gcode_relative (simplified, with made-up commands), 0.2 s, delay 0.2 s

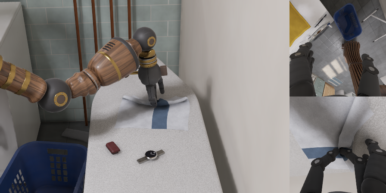R 668 -418 907, 5 -13 -99, 79 61 -4, 0, tips 0 -5 145, 23 78 145, 0 11 147, -23 77 145. L 436 370 1168, 0 0 -100, 0 -100 0, 126, tips 0 76 145, 23 -74 147, 0 -74 147, -23 -74 147. Camera -300 -1264 1755, 62 57 -54, 67 -74 -1

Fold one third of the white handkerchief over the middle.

T1 G91 G1 X-0.5 Y-0.7 Z0.0 A0.0 B0.0 C-0.2 S0.1
T2 G91 G1 X1.4 Y-1.2 Z0.0 A0.0 B0.0 C-0.2 S126.1
